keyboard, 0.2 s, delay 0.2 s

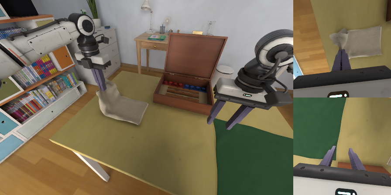R 262 334 236, -1 100 1, -94 -1 34, 52. L -214 323 431, 0 100 0, 94 0 -34, 2. Base. Head 0 42. Camera 431, 0 67 74, 100 0 0

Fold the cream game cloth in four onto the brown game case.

L> a8 f2 w3 x2
